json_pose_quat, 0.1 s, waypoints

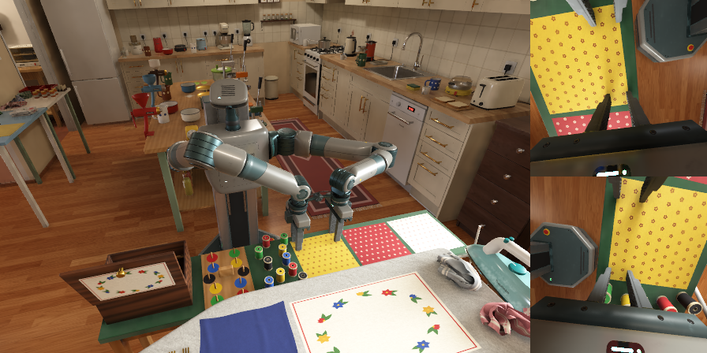R 488 139 813, 0 0 -100, 100 -2 0, 36. L 489 300 813, 0 0 -100, -100 2 0, 36. Base. Camera 1229 -177 1633, -81 22 -54, 28 96 -3
{"right": {"position": [0.488, 0.139, 0.813], "rotation": [0.001, 0.715, 0.700, 0.002], "gripper": 0.036}, "left": {"position": [0.489, 0.300, 0.813], "rotation": [0.002, 0.700, -0.714, 0.002], "gripper": 0.036}, "base": [0.000, 0.000, 0.000]}

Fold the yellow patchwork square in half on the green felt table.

{"right": {"position": [0.488, 0.140, 0.812], "gripper": 0.031}, "left": {"position": [0.490, 0.300, 0.811], "rotation": [0.003, 0.700, -0.714, 0.001], "gripper": 0.031}}
